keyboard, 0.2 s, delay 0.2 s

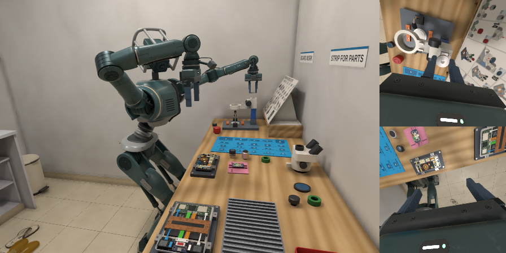R 6 152 854, 0 100 0, -27 0 -96, 110. L 431 227 1539, 1 100 0, 98 -1 -18, 30. Base. Camera 484, -1 29 96, 100 5 0

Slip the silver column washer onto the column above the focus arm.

L> d1 f3 s1 x30
